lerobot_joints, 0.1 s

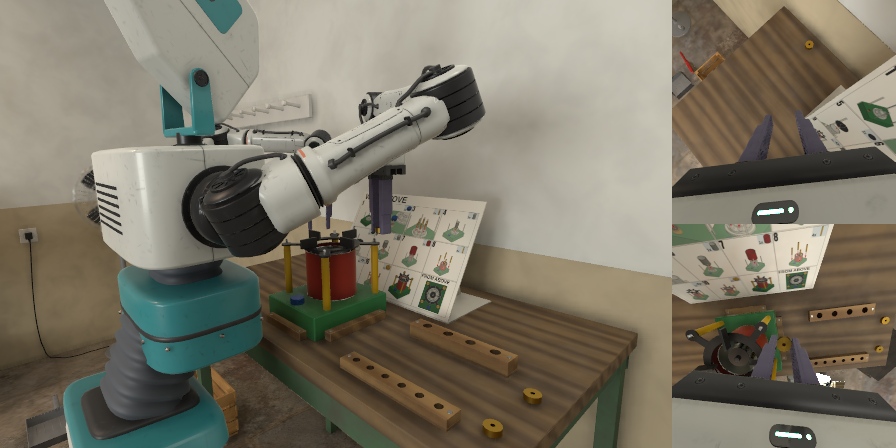R joints 118 25 -98 92 -65 94 81, 444 -92 226, 0 -1 -100, -26 -97 1, 25. L joints 115 35 -107 95 90 -95 -69, 528 250 178, 20 32 -93, 83 -56 -1, 43. Torso joints 320. Base. Camera -178 -694 398, 62 76 -18, 77 -64 -3
{"right_j1.pos": 118.2, "right_j2.pos": 25.3, "right_j3.pos": -98.0, "right_j4.pos": 92.4, "right_j5.pos": -64.8, "right_j6.pos": 93.8, "right_j7.pos": 81.1, "right_grip.pos": 20, "left_j1.pos": 115.1, "left_j2.pos": 35.3, "left_j3.pos": -107.4, "left_j4.pos": 94.8, "left_j5.pos": 89.7, "left_j6.pos": -95.0, "left_j7.pos": -68.7, "left_grip.pos": 33, "t1.pos": 319.9, "forward.pos": 0.0, "left.pos": 0.0, "turn_left.pos": 0.0}

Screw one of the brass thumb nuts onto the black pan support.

{"right_j1.pos": 119.1, "right_j2.pos": 20.1, "right_j3.pos": -96.2, "right_j4.pos": 94.4, "right_j5.pos": -62.5, "right_j6.pos": 92.2, "right_j7.pos": 88.4, "right_grip.pos": 1, "left_j1.pos": 112.4, "left_j2.pos": 35.9, "left_j3.pos": -109.5, "left_j4.pos": 89.4, "left_j5.pos": 82.8, "left_j6.pos": -89.4, "left_j7.pos": -78.6, "left_grip.pos": 34, "t1.pos": 320.6, "forward.pos": -0.1, "left.pos": 0.0, "turn_left.pos": 0.0}
